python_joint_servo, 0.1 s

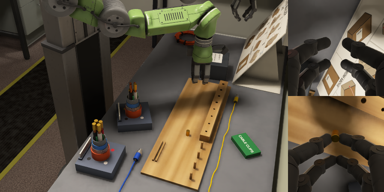R joints -46 -10 58 45 37 -113 138, 379 111 908, 0 0 -100, 58 -82 0, 7, tips 19 -12 147, 18 11 147, -18 6 146, -18 -7 146. L joints 54 38 -28 103 118 151 -81, 354 574 978, 0 0 -100, 82 58 0, 15, tips 18 16 147, 18 -15 147, -18 -15 147, -18 15 147. Torso joints 846. Base. Camera 794 -866 1626, -45 66 -61, 83 56 0
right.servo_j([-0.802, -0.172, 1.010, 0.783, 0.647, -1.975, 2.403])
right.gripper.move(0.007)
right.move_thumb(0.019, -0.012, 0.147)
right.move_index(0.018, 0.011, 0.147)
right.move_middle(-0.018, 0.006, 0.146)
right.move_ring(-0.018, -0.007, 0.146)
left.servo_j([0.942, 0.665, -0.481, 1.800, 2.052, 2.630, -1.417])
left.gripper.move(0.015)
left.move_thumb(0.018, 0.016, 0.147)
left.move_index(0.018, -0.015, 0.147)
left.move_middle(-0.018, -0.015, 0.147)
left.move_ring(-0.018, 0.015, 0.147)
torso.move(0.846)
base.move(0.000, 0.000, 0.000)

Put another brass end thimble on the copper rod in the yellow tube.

right.servo_j([-0.785, -0.269, 1.062, 0.861, 0.674, -2.026, 2.247])
right.gripper.move(0.000)
right.move_thumb(0.019, -0.007, 0.145)
right.move_index(0.018, 0.005, 0.145)
right.move_middle(-0.018, 0.003, 0.145)
right.move_ring(-0.018, -0.003, 0.145)
left.move_thumb(0.018, 0.016, 0.146)
left.move_index(0.018, -0.016, 0.147)
left.move_middle(-0.018, -0.016, 0.147)
left.move_ring(-0.018, 0.016, 0.147)
